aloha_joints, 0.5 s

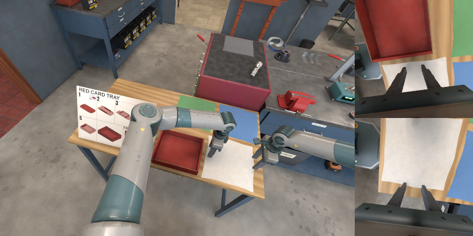R joints 100 26 -127 87 -78 59 -37, 665 -180 862, 0 0 -100, 100 4 0, 52. L joints 85 18 -101 83 86 -78 -22, 654 59 861, 0 1 -100, 100 4 0, 51. Torso joints 726. Base. Camera 181 174 1650, 62 12 -78, 29 -95 8
[1.483, 0.320, -1.757, 1.453, 1.506, -1.353, -0.386, 0.40, 1.749, 0.447, -2.209, 1.521, -1.358, 1.022, -0.648, 0.40, 0.726, 0.000, 0.000, 0.000]

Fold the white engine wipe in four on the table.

[1.413, 0.306, -1.781, 1.404, 1.453, -1.289, -0.404, 0.40, 1.633, 0.449, -2.162, 1.472, -1.450, 1.011, -0.639, 0.40, 0.729, 0.000, 0.000, 0.000]
